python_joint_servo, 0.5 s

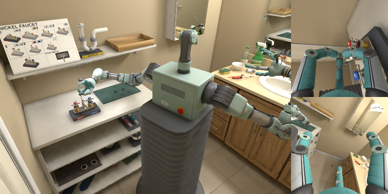R joints 41 46 19 116 -91 101 -133, 398 -249 422, 29 95 -9, 95 -30 -4, 142, tips 0 -82 147, 71 41 147, -71 41 147. L joints 36 47 115 86 -101 -76 129, -238 648 160, -94 -26 -22, -2 68 -74, 10, tips 0 15 132, 11 -6 132, -10 -5 131. Torso joints 377. Base. Camera -793 -466 861, 63 56 -54, 66 -75 -1
right.servo_j([0.724, 0.795, 0.333, 2.033, -1.584, 1.760, -2.327])
right.gripper.move(0.142)
right.move_thumb(0.000, -0.082, 0.147)
right.move_index(0.071, 0.041, 0.147)
right.move_middle(-0.071, 0.041, 0.147)
left.servo_j([0.628, 0.827, 2.009, 1.497, -1.760, -1.327, 2.258])
left.gripper.move(0.010)
left.move_thumb(0.000, 0.015, 0.132)
left.move_index(0.011, -0.006, 0.132)
left.move_middle(-0.010, -0.005, 0.131)
torso.move(0.377)
base.move(0.000, 0.000, 0.000)

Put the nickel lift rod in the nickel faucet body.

left.servo_j([0.621, 0.821, 2.021, 1.491, -1.760, -1.326, 2.271])
left.gripper.move(0.000)
left.move_thumb(0.001, 0.006, 0.126)
left.move_index(0.000, 0.006, 0.120)
left.move_middle(-0.009, -0.001, 0.130)
